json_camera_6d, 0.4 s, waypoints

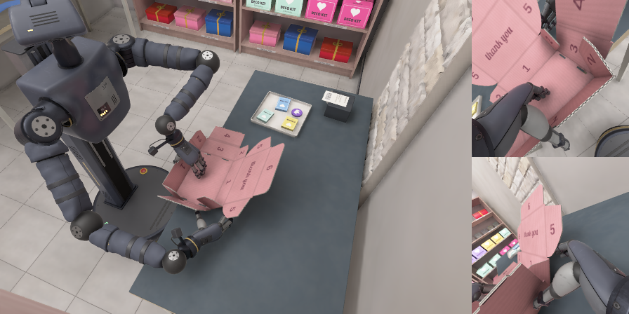R -80 191 1015, 2 -58 81, 100 -3 -4, 96, tips 14 -12 123, 21 106 124, 4 106 125, -12 106 121, -28 105 102. L -198 46 1166, -15 50 85, -86 -49 14, 96, tips 19 11 123, 21 -106 124, 3 -106 125, -13 -107 122, -28 -104 102. Base. Camera 987, 1 -60 -80
{"right": {"position": [-0.080, 0.191, 1.015], "rotation": [-0.046, -0.811, -0.583, 0.999, -0.026, -0.042], "gripper": 0.096, "thumb": [0.014, -0.012, 0.123], "index": [0.021, 0.106, 0.124], "middle": [0.004, 0.106, 0.125], "ring": [-0.012, 0.106, 0.121], "little": [-0.028, 0.105, 0.102]}, "left": {"position": [-0.198, 0.046, 1.166], "rotation": [-0.492, 0.710, -0.503, -0.858, -0.493, 0.145], "gripper": 0.096, "thumb": [0.019, 0.011, 0.123], "index": [0.021, -0.106, 0.124], "middle": [0.003, -0.106, 0.125], "ring": [-0.013, -0.107, 0.122], "little": [-0.028, -0.104, 0.102]}, "base": [0.000, 0.000, 0.000]}

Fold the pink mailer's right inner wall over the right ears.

{"right": {"position": [-0.106, 0.158, 1.011], "rotation": [0.133, -0.723, -0.678, 0.991, 0.095, 0.094], "gripper": 0.096, "thumb": [0.015, -0.012, 0.123], "index": [0.021, 0.106, 0.124], "middle": [0.004, 0.106, 0.125], "ring": [-0.012, 0.106, 0.122], "little": [-0.028, 0.105, 0.102]}, "left": {"position": [-0.187, 0.037, 1.177], "rotation": [-0.726, 0.569, -0.386, -0.659, -0.736, 0.155], "gripper": 0.096, "thumb": [0.013, 0.012, 0.122], "index": [0.021, -0.106, 0.124], "middle": [0.006, -0.112, 0.126], "ring": [-0.013, -0.107, 0.122], "little": [-0.028, -0.104, 0.102]}, "base": [0.000, 0.000, 0.000]}
